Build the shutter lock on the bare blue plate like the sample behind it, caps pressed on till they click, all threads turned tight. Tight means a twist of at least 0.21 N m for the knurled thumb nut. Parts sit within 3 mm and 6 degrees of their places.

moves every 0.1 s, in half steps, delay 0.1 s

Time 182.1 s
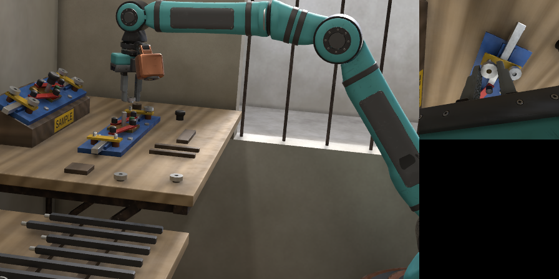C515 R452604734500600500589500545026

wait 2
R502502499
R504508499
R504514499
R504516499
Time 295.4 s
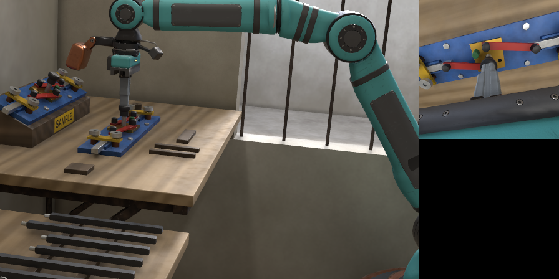C515 R452599693500600500484500401000

R498544501
R498546501
R498544501
R498526501
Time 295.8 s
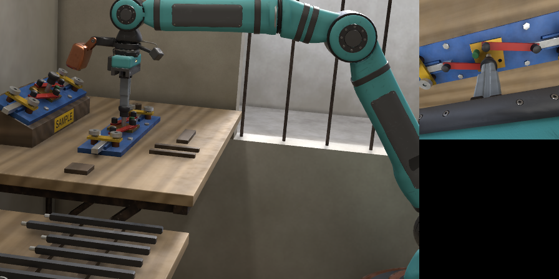C515 R452599693499600500484500401000

R499506502
R500502500
hold
R502502501
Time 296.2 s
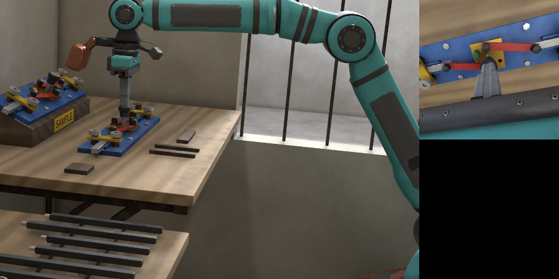C515 R452599693501600500484500401000

hold
hold
R501480502
R502456501
R506420500
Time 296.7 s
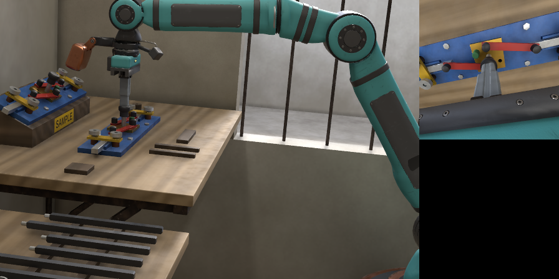C515 R452598693500600500484500401000

R517392498500500500540
R534380497500500500540
R552382493500500500540
R569396490500500500531
